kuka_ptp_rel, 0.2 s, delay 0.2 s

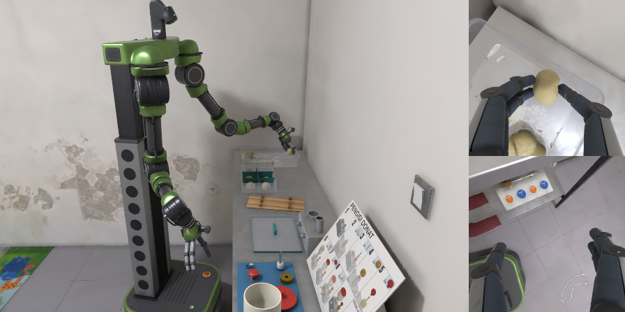R joints 55 -17 109 32 -99 38, 321 -438 803, 32 -28 -91, -16 -96 24, 126, tips 0 -75 146, 12 74 147, -12 74 147. L joints 47 28 65 43 -77 69, 578 647 887, 33 31 -89, 65 -76 -3, 34, tips 0 25 146, 12 -26 146, -12 -26 147. Torso joints 672. Base. Camera 717 -1535 1672, -21 91 -36, 98 22 -1

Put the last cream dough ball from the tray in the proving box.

L: PTP_REL {A1 -0.30, A2 -1.39, A3 6.30, A4 -0.71, A5 -3.84, A6 4.00}
L: GRIP(31.2)
